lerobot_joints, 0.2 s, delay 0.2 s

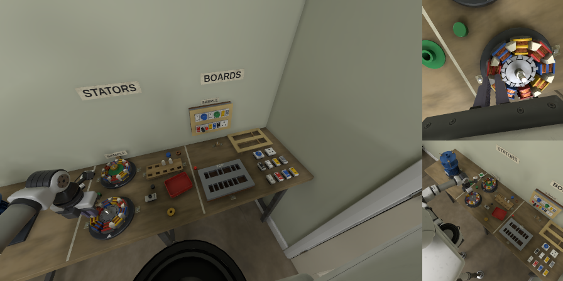R joints -96 92 97 108 93 82 -2, 599 330 58, 2 3 -100, -17 -98 -3, 11. Torso joints 623. Base. Camera 248 -26 640, 69 -23 -68, -32 -95 0
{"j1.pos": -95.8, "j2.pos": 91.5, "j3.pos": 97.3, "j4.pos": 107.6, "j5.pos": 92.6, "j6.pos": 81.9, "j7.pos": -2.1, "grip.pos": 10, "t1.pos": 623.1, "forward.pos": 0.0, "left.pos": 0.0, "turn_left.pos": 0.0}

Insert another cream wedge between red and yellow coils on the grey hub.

{"j1.pos": -95.8, "j2.pos": 91.4, "j3.pos": 97.4, "j4.pos": 107.5, "j5.pos": 92.7, "j6.pos": 81.9, "j7.pos": -2.1, "grip.pos": 22, "t1.pos": 623.0, "forward.pos": 0.0, "left.pos": 0.0, "turn_left.pos": 0.0}
